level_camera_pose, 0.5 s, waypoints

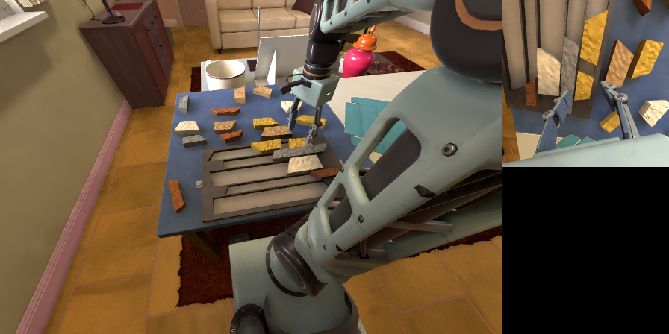R 162 371 416, 3 100 1, -57 1 82, 69. Base. Camera 1252, 0 81 59, 100 0 0
R540593354503600501443501582069 B500500500

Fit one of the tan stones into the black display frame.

R515593391503600507411500545069
